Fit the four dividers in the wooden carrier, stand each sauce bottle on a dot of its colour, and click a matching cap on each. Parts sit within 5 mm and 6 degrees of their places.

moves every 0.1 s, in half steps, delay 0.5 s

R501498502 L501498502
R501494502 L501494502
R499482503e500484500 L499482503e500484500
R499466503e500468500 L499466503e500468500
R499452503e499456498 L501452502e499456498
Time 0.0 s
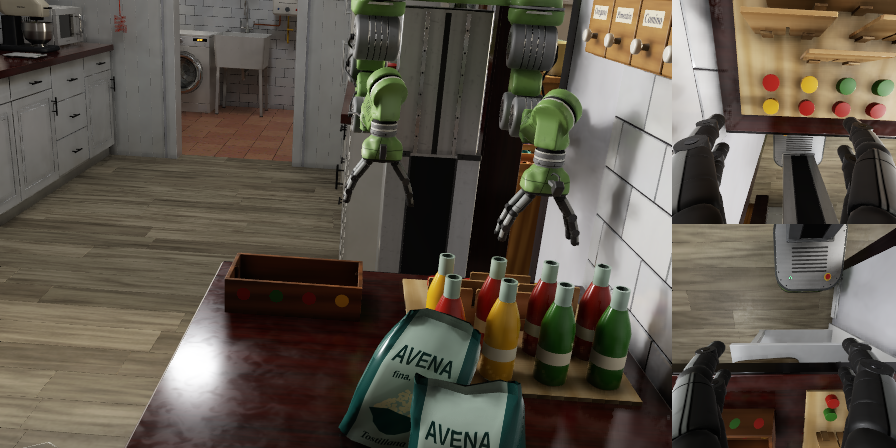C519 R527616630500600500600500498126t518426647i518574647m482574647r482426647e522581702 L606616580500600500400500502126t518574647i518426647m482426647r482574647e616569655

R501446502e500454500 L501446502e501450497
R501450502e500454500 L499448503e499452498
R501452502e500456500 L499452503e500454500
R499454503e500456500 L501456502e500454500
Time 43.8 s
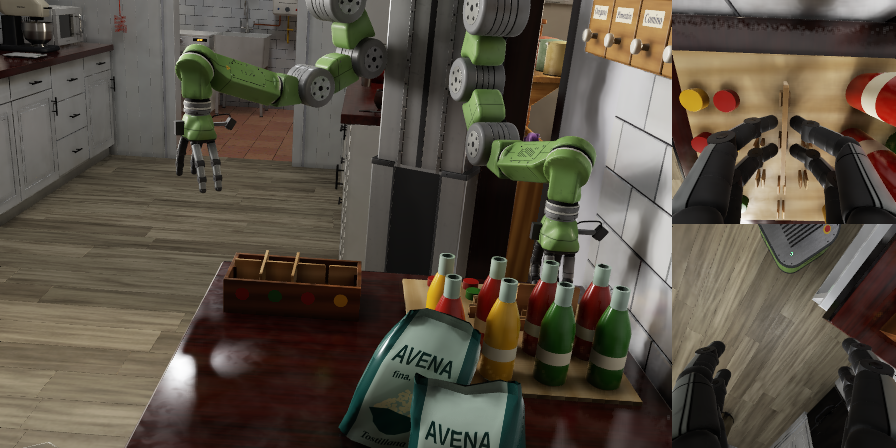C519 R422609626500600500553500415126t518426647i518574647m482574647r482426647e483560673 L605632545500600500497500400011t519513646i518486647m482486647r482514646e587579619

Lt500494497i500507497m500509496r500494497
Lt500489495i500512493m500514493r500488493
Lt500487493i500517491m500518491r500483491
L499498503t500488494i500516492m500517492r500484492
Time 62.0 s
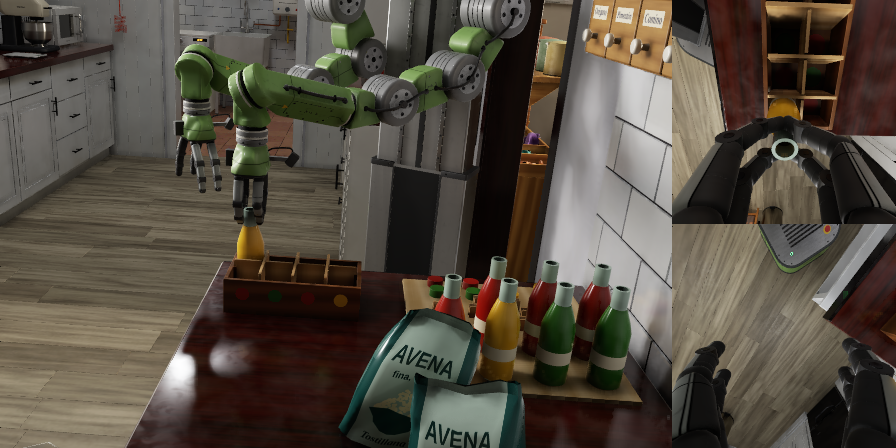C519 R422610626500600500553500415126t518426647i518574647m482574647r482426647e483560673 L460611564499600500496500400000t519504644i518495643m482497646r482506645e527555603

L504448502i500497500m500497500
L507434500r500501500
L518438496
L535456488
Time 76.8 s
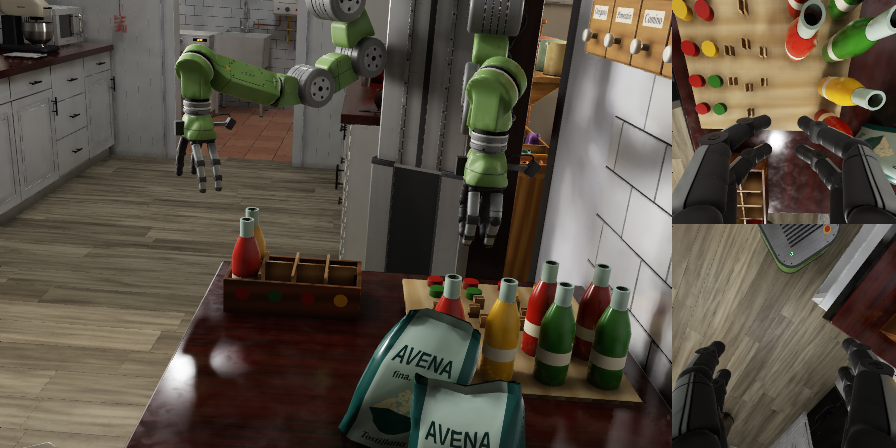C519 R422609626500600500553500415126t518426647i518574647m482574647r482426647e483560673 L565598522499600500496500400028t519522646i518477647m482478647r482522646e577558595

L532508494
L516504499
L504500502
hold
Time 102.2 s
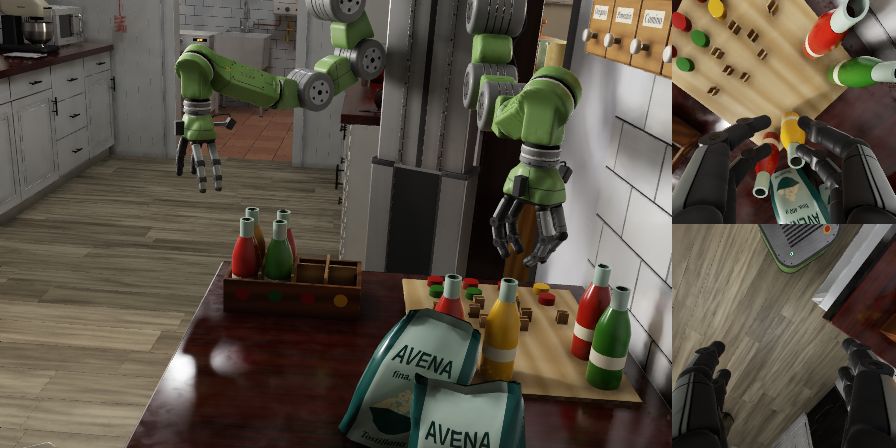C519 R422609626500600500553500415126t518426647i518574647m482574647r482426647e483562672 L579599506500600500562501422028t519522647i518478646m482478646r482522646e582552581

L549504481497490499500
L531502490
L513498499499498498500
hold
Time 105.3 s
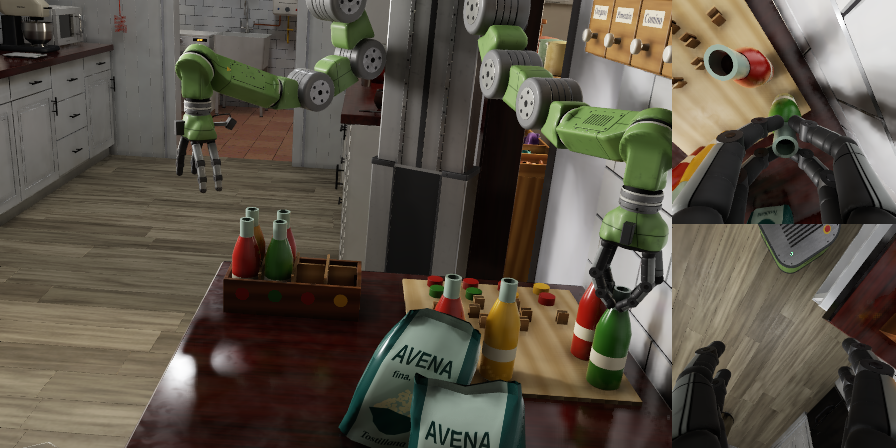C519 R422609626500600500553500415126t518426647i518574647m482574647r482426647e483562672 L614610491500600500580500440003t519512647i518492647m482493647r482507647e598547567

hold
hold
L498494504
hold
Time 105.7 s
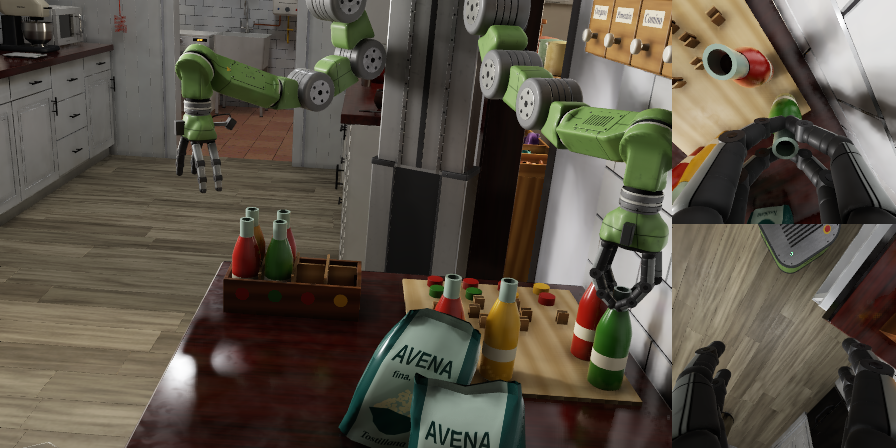C519 R423609626500600500553500415126t518426647i518574647m482574647r482426647e483562672 L614610491500600500580500440000t519506645i518496645m482495645r482505646e598547567

hold
hold
L499490506
L497486507
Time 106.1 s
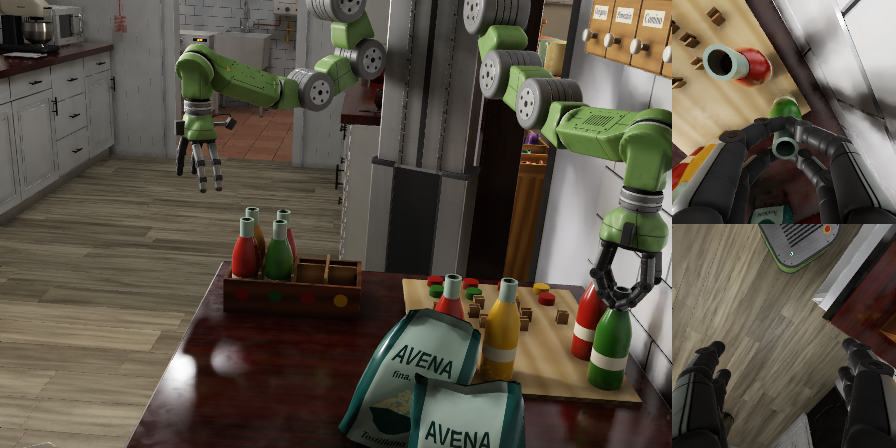C519 R423609626500600500553500415126t518426647i518574647m482574647r482426647e483562672 L614610491500600500580500440000t519506645i518496645m482495645r482505645e598547567

L491480508t500477486i500532477m500533477r500466476
L482476513500504500500t500479487i500531479m500531479r500468478
L467470523500508500500t500477486i500532477m500533477r500466476
L451468531500512500500t500474483i500536473m500536473r500463472
L434464541500514500500t499472480i500539468m500539468r500460467
L422460549500518500500t499470479i500541466m500541466r500458465
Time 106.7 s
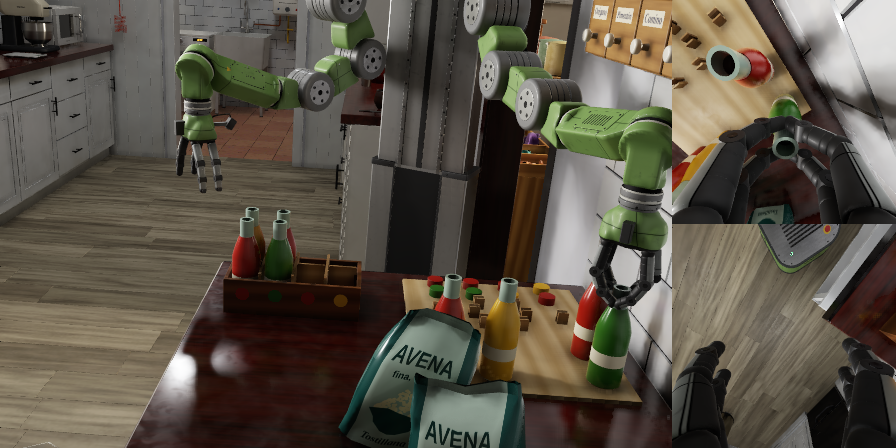C519 R423609626500600500553500415126t518426647i518574647m482574647r482426647e483562672 L614609492500600500580500440000t519506645i518496645m482495645r482505645e598547568

L415454553501520502500
L409450555501522502500
L407452556503522501500
L406458557503522501500
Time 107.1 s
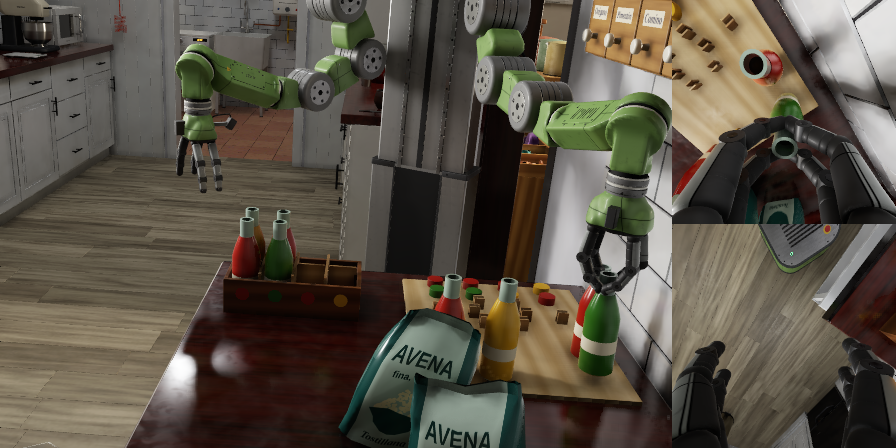C519 R423609626500600500553500415126t518426647i518574647m482574647r482426647e483562672 L608604495500600500576500436000t519506645i518496645m482496645r482505645e594549572

L406466557502522499500
L404474558500522500500
L401482560501522502500
L401490560503522501500
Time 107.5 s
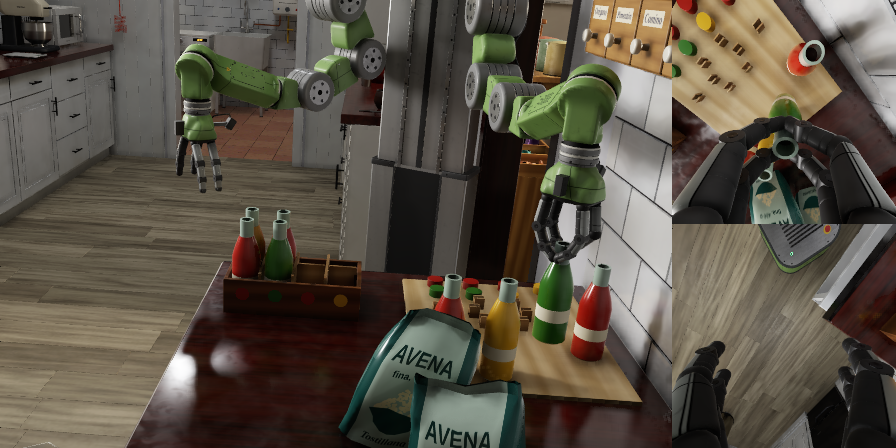C519 R422609626500600500553500415126t518426647i518574647m482574647r482426647e483562672 L590596505500600499567499426000t519505645i518496645m482496645r482505645e586552581

L401496560503522501500
L400498558503522501500
L401496557501522502500
L402496559501522502500
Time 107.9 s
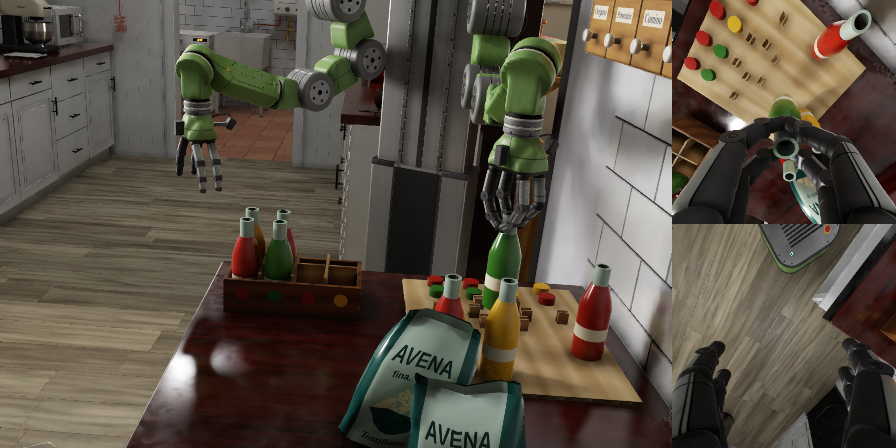C519 R422609626500600500553500415126t518426647i518574647m482574647r482426647e483562672 L571589517500600499554499416000t519505645i518496645m482496645r482505645e578551591

L402498562500522500500
L402498559500522500500
L402496559501522502500
L402496559501522502500
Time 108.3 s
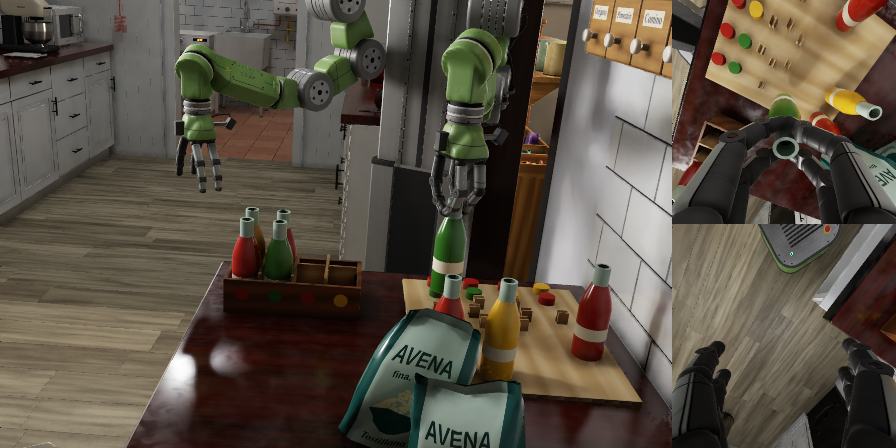C519 R422609626500600500553500415126t518426647i518574647m482574647r482426647e483562672 L549588529500600500540499408000t519505645i518496645m482496645r482505645e571551599

L402496559501520502500
L406496557501520502500
L411496554501520502500
L419496548499518503500
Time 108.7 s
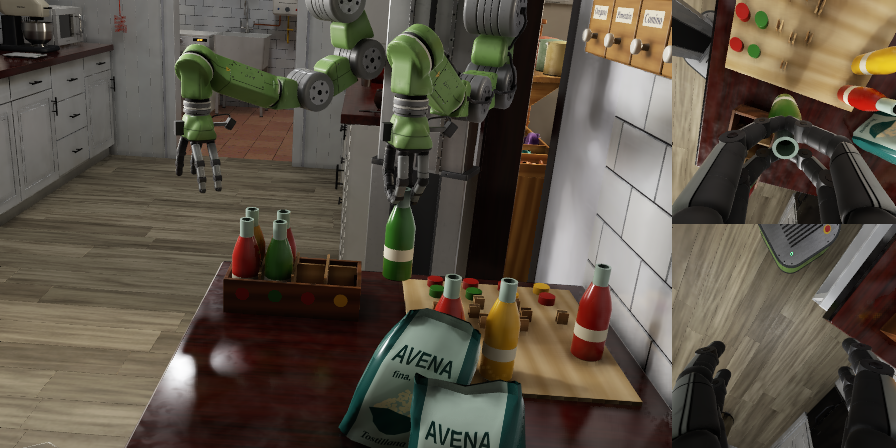C519 R422609626500600500553500415126t518426647i518574647m482574647r482426647e483562672 L528588542501600499525499403000t519505645i518496645m482496645r482505645e565552605

L437496539499514503500
L454496529501512502500
L474496519
L488496510500504500500
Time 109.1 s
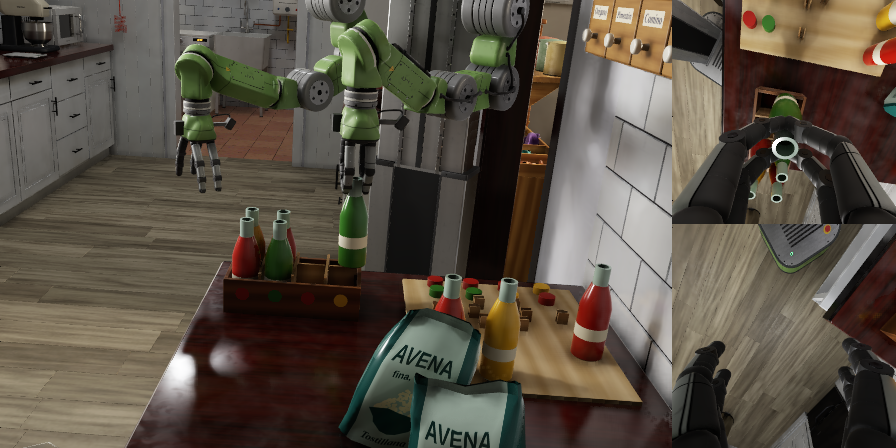C519 R422610626500600500553500415126t518426647i518574647m482574647r482426647e483562672 L507588554500600500509500400000t519505645i518496645m482496645r482505645e557552607

hold
hold
hold
hold
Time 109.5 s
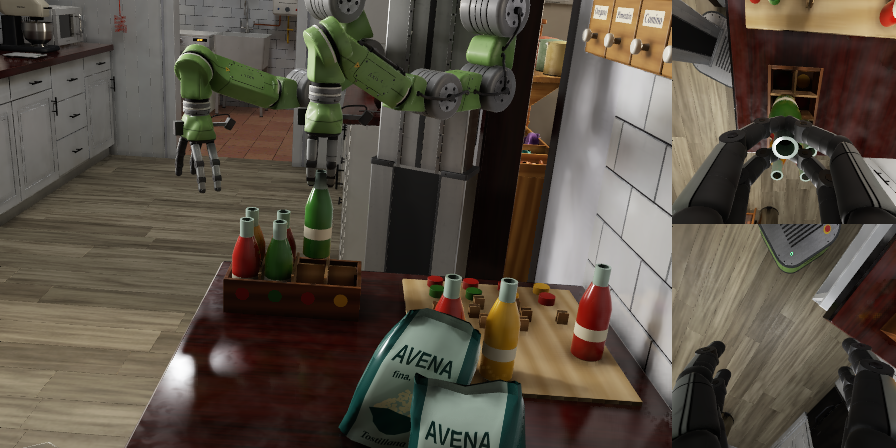C519 R422610626500600500553500415126t518426647i518574647m482574647r482426647e483562672 L493588562500600500498500400000t519505645i518496645m482496645r482505645e549551608

hold
L506498501
L507498500
Le510474505
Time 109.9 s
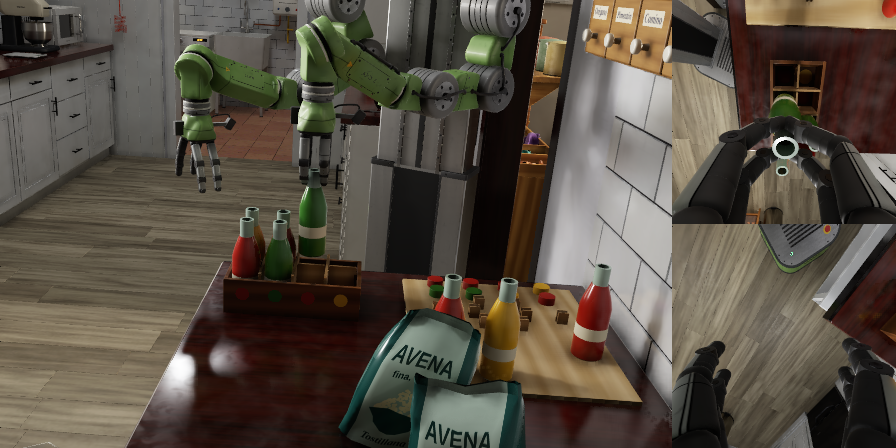C519 R422610626500600500553500415126t518426647i518574647m482574647r482426647e483562672 L491588563500600500496500400000t519505645i518496645m482496645r482505645e548551608

hold
hold
L502506503
L500514504
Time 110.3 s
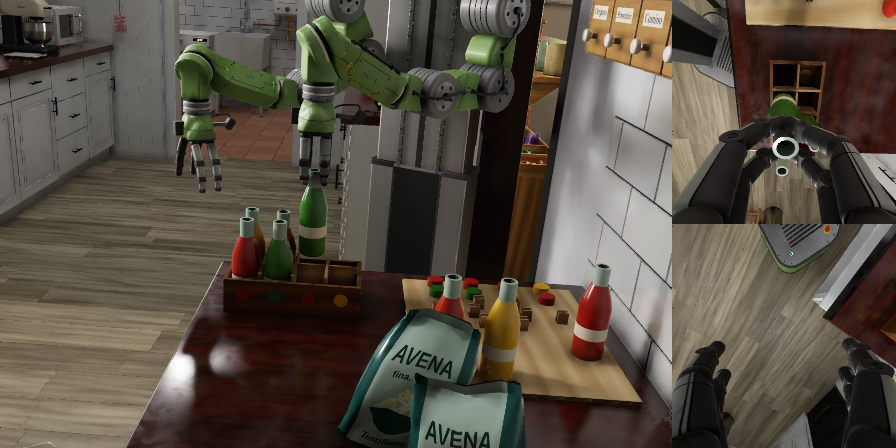C519 R422610626500600500553500415126t518426647i518574647m482574647r482426647e483562672 L491588563500600500496500400000t519505645i518496645m482496645r482505645e548551609

L502524503e505514504
L504526502e508510505
L504530502e508510505
L501532502e506512506
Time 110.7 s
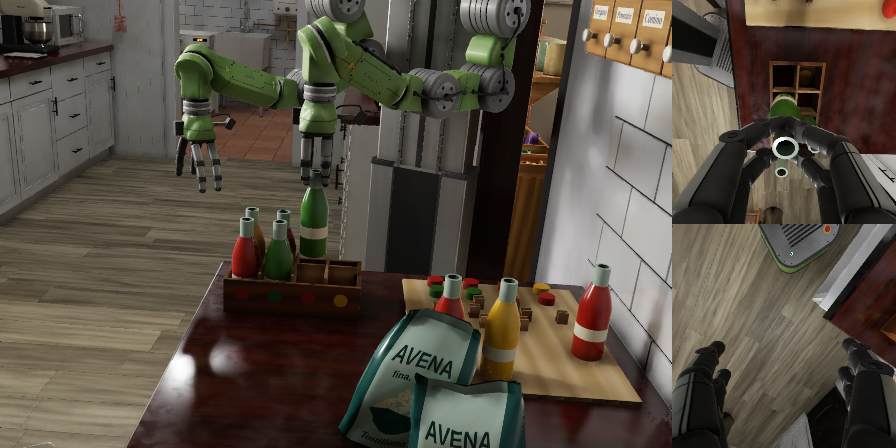C519 R422610626500600500553500415126t518426647i518574647m482574647r482426647e483562672 L491588563500600500496500400000t519505645i518496645m482496645r482505645e548551609

L503542501
L503550501
L503548501499500503500
L502540503
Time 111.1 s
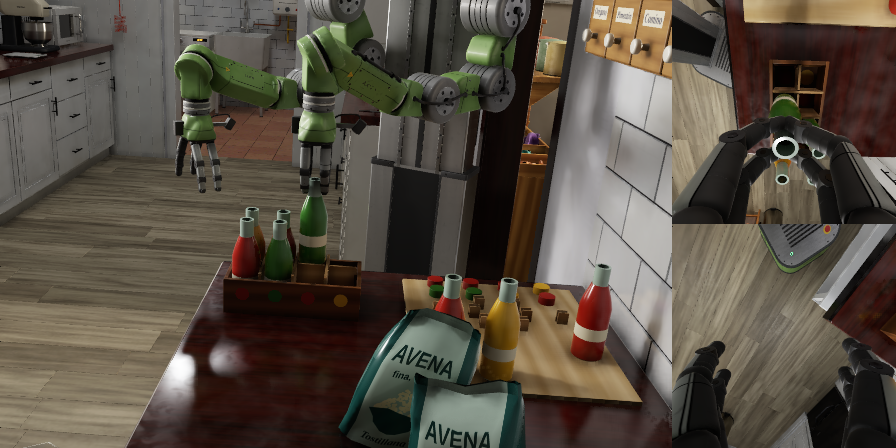C519 R422610626500600500553500415126t518426647i518574647m482574647r482426647e483562672 L491593564500600500496500400000t519505645i518496645m482496645r482505645e549554609

L504530502
L504520502
L503508501
hold
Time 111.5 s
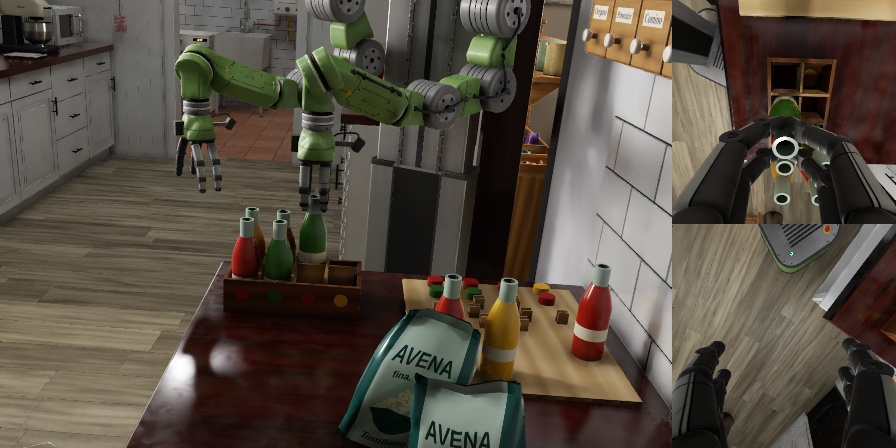C519 R422610626500600500553500415126t518426647i518574647m482574647r482426647e483563672 L491603564501600500496500400000t519505645i518496645m482496645r482505645e550558610

hold
hold
L503506501t500472480i500540467m500540467r500459466
L503508501t500481487i500529479m500529479r500469478
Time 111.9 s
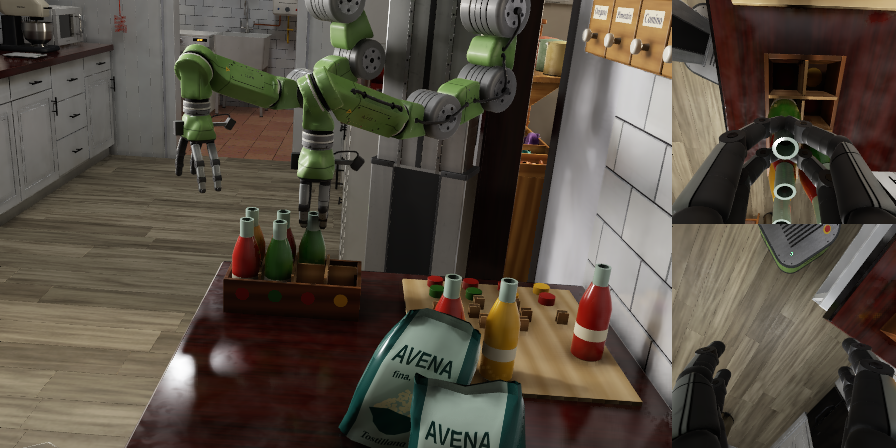C519 R422610626500600500553500415126t518426647i518574647m482574647r482426647e483562672 L491610564499600500496500400000t519505645i518496645m482496645r482505645e551563611

Lt500500498i500504496m500504496r500495495
Lt499515502i500485502m500485502r500514501
L503496501t499516502i500482502m500483502r500517501
L503478501i500482503m500484502r500515502
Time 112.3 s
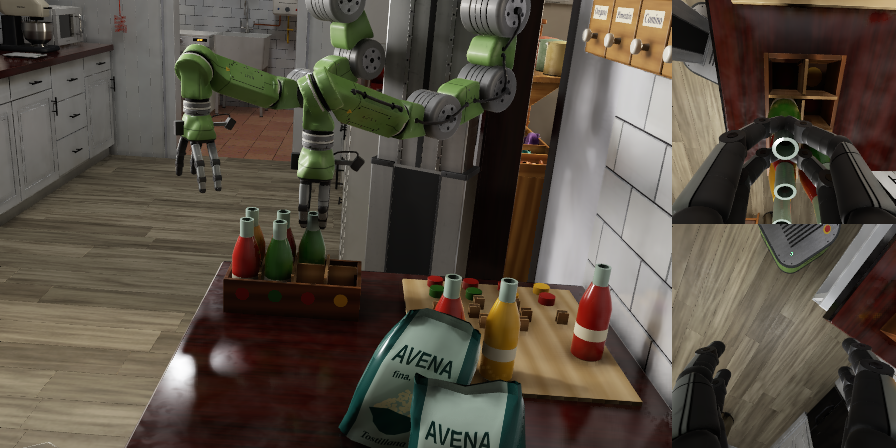C519 R422610626500600500553500415126t518426647i518574647m482574647r482426647e482563672 L491610564499600500496500400000t519505645i518496645m482496645r482505645e551563611

L503452501t500505501m500492501
L506436501i500497501
L511438495
L520454483i500501500
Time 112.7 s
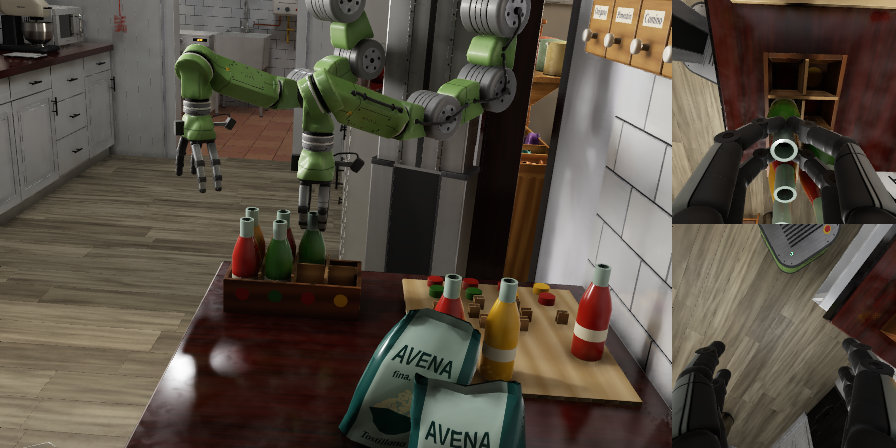C519 R422610626500600500553500415126t518426647i518574647m482574647r482426647e482563672 L491611564499600500496500400007t518514645i518491645m482490645r482511645e551563611

L535476462
L549492443
L561500431
L567500423
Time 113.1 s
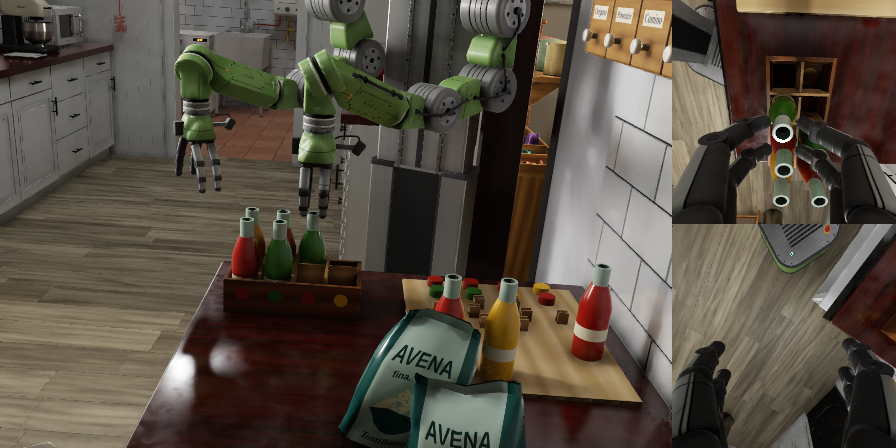C519 R422610626500600500553500415126t518426647i518574647m482574647r482426647e483562672 L491601563499600500496500400029t518522647i518477647m482478646r482522646e551559610

L572502419
L572502419
L570500420
L570500420
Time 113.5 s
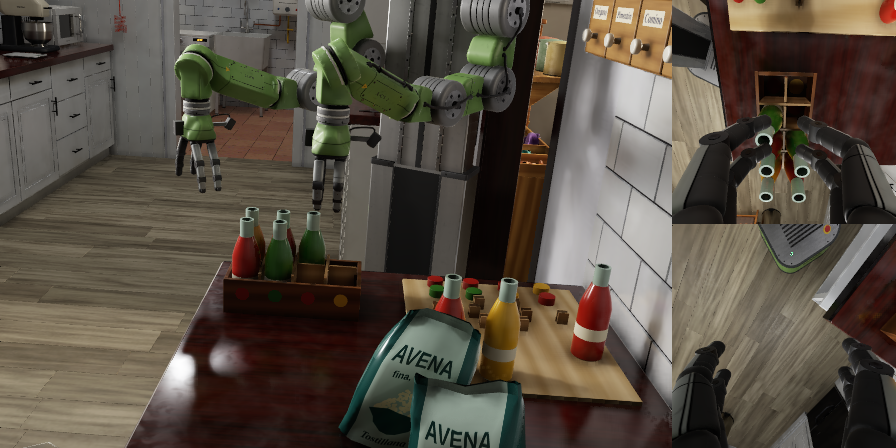C519 R422610626500600500553500415126t518426647i518574647m482574647r482426647e483563672 L499597554499600500496500400028t518522647i518478647m482478646r482522646e552555607

L570502420
L569502419
L569500419
L570500420
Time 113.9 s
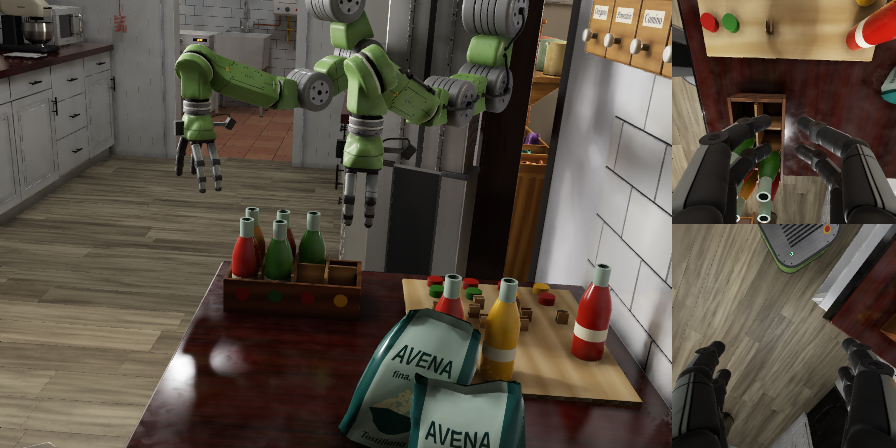C519 R422609626500600500553500415126t518426647i518574647m482574647r482426647e483563672 L513597536499600500496500400028t518522647i518478647m482478646r482522646e556554599

L569504421
L566508425
L558512435
L549516446
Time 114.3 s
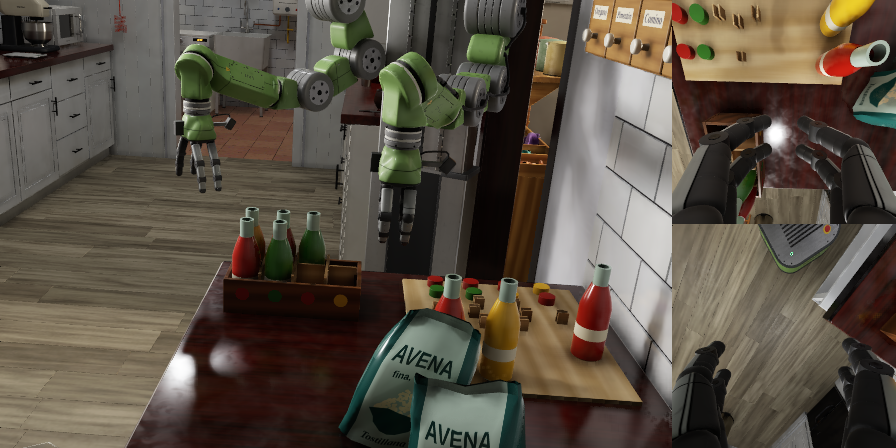C519 R422609626500600500553500415126t518426647i518574647m482574647r482426647e483563672 L528598519499600501496501400028t518522647i518478647m482478646r482522646e560551589

L533514463
L519508478
L509502492
hold
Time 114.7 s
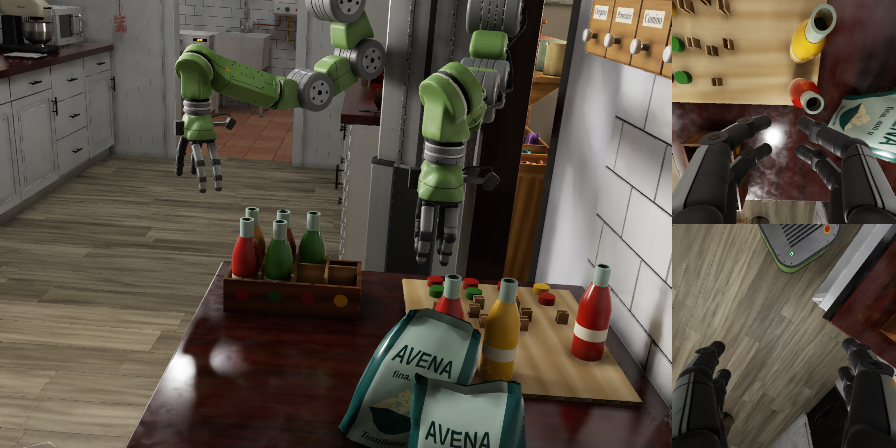C519 R422609626500600500553500415126t518426647i518574647m482574647r482426647e483563672 L542600502499600501496501400028t518522647i518478647m482478646r482522646e564546577

hold
hold
hold
L498500504
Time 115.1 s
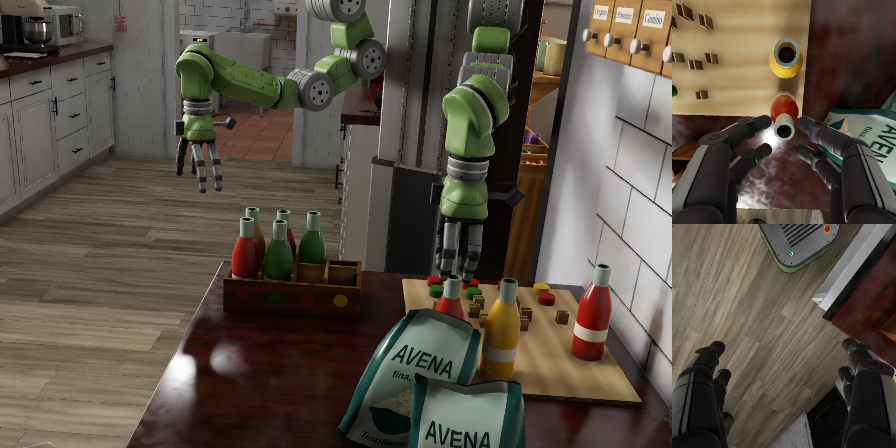C519 R422609626500600500553500415126t518426647i518574647m482574647r482426647e483562672 L549602494499600500496500400028t518522647i518478647m482478646r482522646e567544570

hold
L498498504
hold
hold
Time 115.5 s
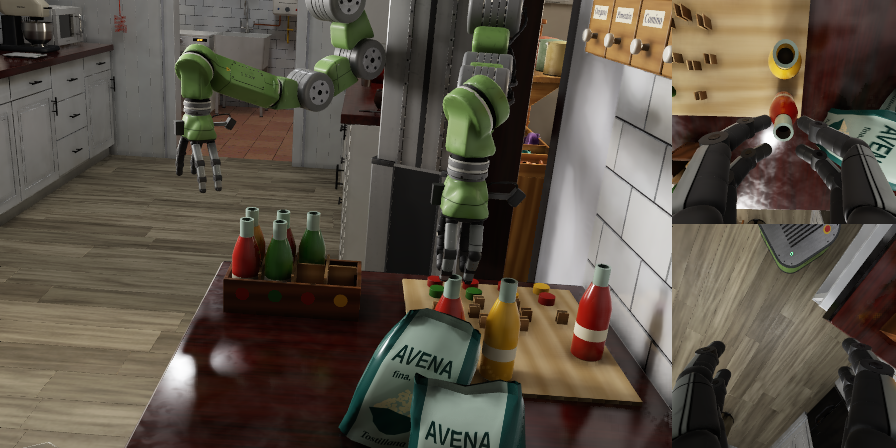C519 R422609626500600500553500415126t518426647i518574647m482574647r482426647e483562672 L548602494499600500496500400028t518522647i518478647m482478646r482522646e567544569

hold
L502506503t500494500i500505500m500505500r500496500
L502516503499500498500
L502526503t500494500i500505500m500505500
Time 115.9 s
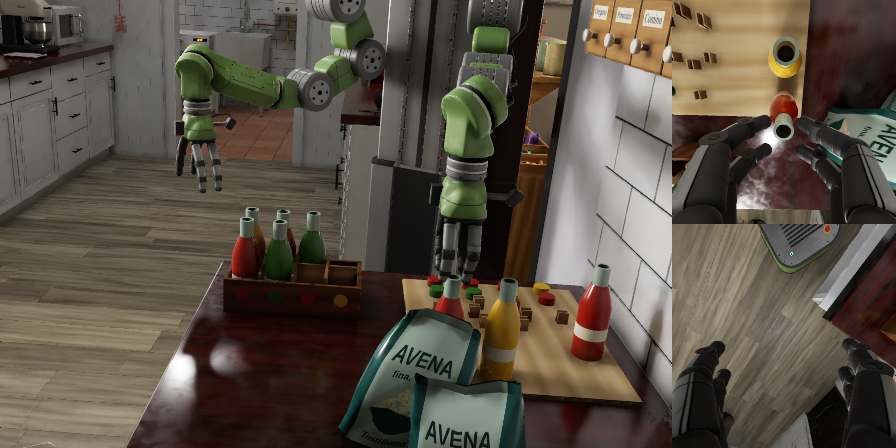C519 R422609626500600500553500415126t518426647i518574647m482574647r482426647e483562672 L548603494499600500496500400028t518522647i518478647m482478646r482522646e567544570

L501528502t500494500i500505500m500505500r500496501
L501524502t500494500i500505500m500505500r500496501
L502518503500500500500t500494500i500505500m500505500r500495500
Lt500494500i500505500m500505500r500494500
Lt500500499i500505500m500505500r500494500
